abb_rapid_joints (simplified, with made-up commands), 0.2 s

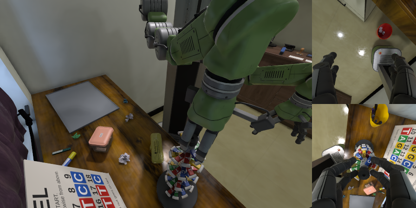R joints -27 58 25 35 104 165 153, 616 77 302, 0 0 -100, 93 -37 0, 33, tips 19 -25 146, 18 24 146, -18 23 146, -18 -23 146. L joints 35 -36 85 70 106 164 161, 359 390 156, 0 0 -100, 0 -100 0, 126, tips 18 74 147, 18 -74 147, -18 -74 147, -18 74 147. Torso joints 691. Base. Camera 840 27 579, -76 -19 -63, -27 96 3
T_ROB_R: MoveAbsJ [-27.1,58.2,24.7,35.4,104.4,165.3,153.5], v10, fine, tool0;
T_ROB_R: g_MoveTo 33.3;
T_ROB_R: Set_thumb [18.5,-25.4,146.2];
T_ROB_R: Set_index [18.4,24.0,146.3];
T_ROB_R: Set_middle [-18.4,22.8,146.4];
T_ROB_R: Set_ring [-18.4,-23.3,146.2];
T_ROB_L: MoveAbsJ [34.7,-36.3,84.6,69.8,105.5,164.2,160.8], v10, fine, tool0;
T_ROB_L: g_MoveTo 126.1;
T_ROB_L: Set_thumb [18.4,74.0,146.6];
T_ROB_L: Set_index [18.4,-74.1,146.5];
T_ROB_L: Set_middle [-18.4,-74.1,146.5];
T_ROB_L: Set_ring [-18.4,74.1,146.5];
Set_torso [690.7];
Set_base [0.0,0.0,0.0];

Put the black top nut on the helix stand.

T_ROB_R: MoveAbsJ [-27.1,55.6,29.9,32.5,105.2,164.3,144.5], v150, fine, tool0;
T_ROB_R: g_MoveTo 38.2;
T_ROB_R: Set_thumb [18.5,-27.4,146.1];
T_ROB_R: Set_index [18.4,27.3,146.5];
T_ROB_R: Set_middle [-18.4,25.7,146.8];
T_ROB_R: Set_ring [-18.4,-25.7,146.6];
T_ROB_L: MoveAbsJ [34.8,-36.3,84.7,69.8,105.5,164.2,160.8], v10, fine, tool0;
Set_base [-0.2,0.0,0.0];
